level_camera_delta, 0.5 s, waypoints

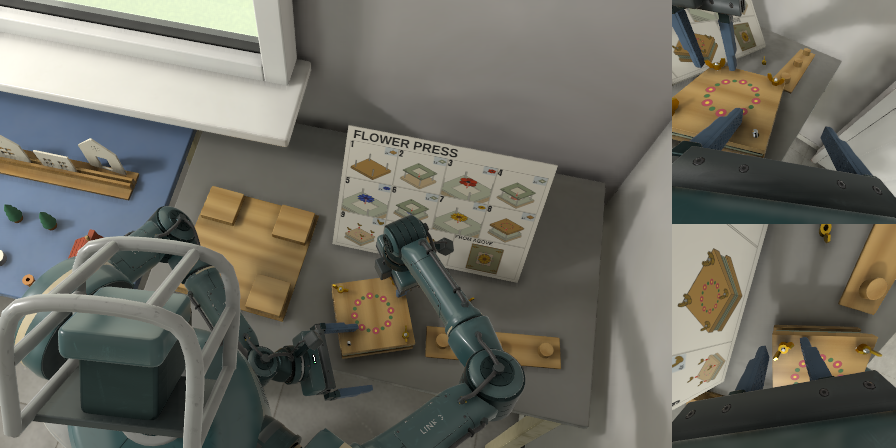R 118 1293 491, 0 100 -1, 39 -1 -92, 45. L 40 1298 334, 86 46 20, 22 3 -98, 110. Base. Camera 1358, 0 90 43, 100 0 0

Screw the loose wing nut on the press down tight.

R500501500500376502500 L498512500495500503499 B500500500
